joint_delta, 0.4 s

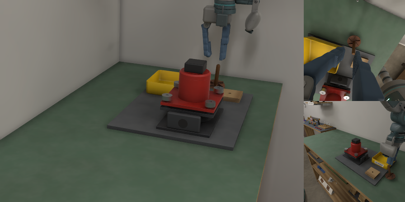R joints 15 47 82 0 51 -125, 650 -169 117, 0 0 -100, -94 -34 0, 27. Torso joints 256. Camera 40 1086 488, 53 -77 -36, -82 -58 4

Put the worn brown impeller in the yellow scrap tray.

R506498508501496399500
